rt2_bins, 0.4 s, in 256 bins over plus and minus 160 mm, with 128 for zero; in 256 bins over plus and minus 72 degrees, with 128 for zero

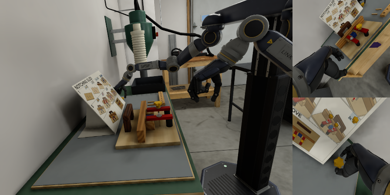R 609 -574 50, 0 0 -100, 97 -25 0, 29, tips 15 16 124, 15 77 125, 6 43 74, -10 40 66, -21 39 60. L 423 137 215, 0 0 -100, -77 64 0, 38, tips 15 -20 124, 24 -73 125, 7 -73 125, -10 -40 66, -21 -39 60. Base. Camera 775 545 417, -30 -90 -33, -93 35 -11

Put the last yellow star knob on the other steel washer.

0 128 128 122 128 128 128 207 128 132 128 128 123 128 128 128 128 128 128 128 128 128 128 128 128 128 128 128 128 152 128 128 128 128 128 128 128 128 128 128 128 128 128 128 128 128 128 128
